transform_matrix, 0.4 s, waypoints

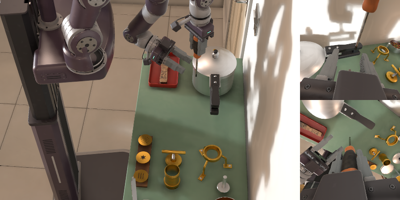R 432 -91 349, 0 0 -100, 50 -86 0, 30. L 398 -46 227, 79 -54 -30, -57 -82 -1, 49. Base. Camera 186 -1315 1534, 4 65 -76, 100 -9 -2
right matrix: 0.865 0.502 0.001 0.432 0.502 -0.865 0.003 -0.091 0.002 -0.002 -1.000 0.349; gripper: 0.030
left matrix: 0.249 -0.565 0.787 0.398 -0.176 -0.825 -0.537 -0.046 0.952 -0.005 -0.305 0.227; gripper: 0.049
base: 0.000 0.000 0.000

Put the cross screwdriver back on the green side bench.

right matrix: 0.672 0.741 0.000 0.420 0.741 -0.672 -0.002 -0.099 -0.002 0.001 -1.000 0.353; gripper: 0.021
left matrix: 0.064 -0.620 0.782 0.380 -0.063 -0.785 -0.616 -0.063 0.996 -0.010 -0.089 0.251; gripper: 0.045
